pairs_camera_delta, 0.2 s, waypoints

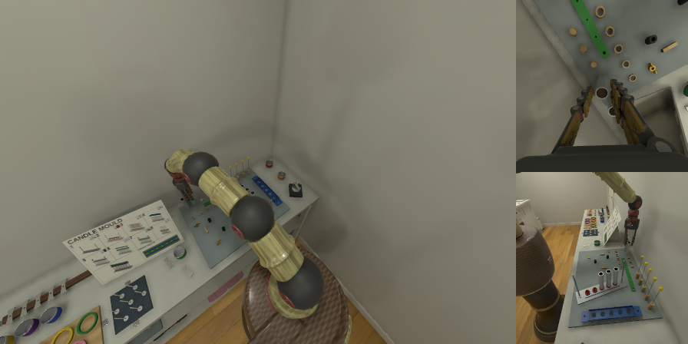R -429 145 1085, 0 65 76, 15 75 -64, 36. Base. Camera 1054, 1 -65 -76

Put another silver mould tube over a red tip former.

position x=+0 y=+2 z=+2 grip=-17 | base forward=+0 left=+0 turn_left=+0.0
